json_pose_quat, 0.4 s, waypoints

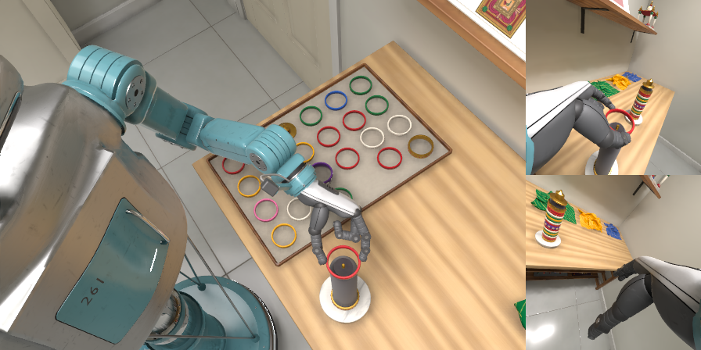R 527 -316 306, 0 0 -100, 99 15 0, 96, tips 15 -12 123, 21 106 124, 4 106 125. L 431 181 265, 33 -73 -60, -91 -41 0, 35, tips 16 -13 124, 15 -82 125, 6 -44 65. Base. Camera 536 -84 1119, -31 38 -87, 91 38 -15
{"right": {"position": [0.527, -0.316, 0.306], "rotation": [0.001, 0.650, 0.760, -0.001], "gripper": 0.096, "thumb": [0.015, -0.012, 0.123], "index": [0.021, 0.106, 0.124], "middle": [0.004, 0.106, 0.125]}, "left": {"position": [0.431, 0.181, 0.265], "rotation": [0.244, 0.751, -0.486, 0.374], "gripper": 0.035, "thumb": [0.016, -0.013, 0.124], "index": [0.015, -0.082, 0.125], "middle": [0.006, -0.044, 0.065]}, "base": [0.000, 0.000, 0.000]}

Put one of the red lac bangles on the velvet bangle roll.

{"right": {"position": [0.526, -0.316, 0.306]}, "left": {"position": [0.431, 0.181, 0.230], "rotation": [0.244, 0.751, -0.486, 0.375], "gripper": 0.019, "thumb": [0.016, -0.020, 0.124], "index": [0.015, -0.076, 0.125], "middle": [0.006, -0.045, 0.065]}}
